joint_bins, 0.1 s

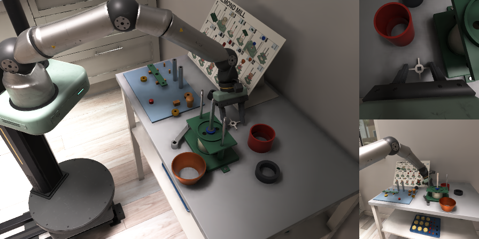R joints -20 63 8 64 -43 53 -81, 717 193 19, 30 -34 -89, -76 -65 -1, 57. Torso joints 492. Camera 821 -591 806, -26 66 -71, 93 36 -1

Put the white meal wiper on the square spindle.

128 123 128 128 132 136 132 109 128
